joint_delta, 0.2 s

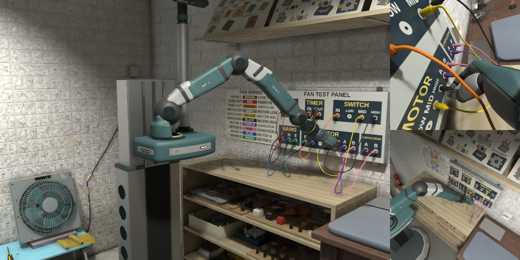R joints -61 50 86 -5 90, 394 668 162, -23 82 -52, 92 1 -39, 0, tips 13 36 124, 16 56 126, 6 44 69. Torso joints 660. Base. Camera 1206 -800 457, -77 63 -14, 64 77 -1

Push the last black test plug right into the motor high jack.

R505484522494500513t503489500i499513499m500500505 B500500500
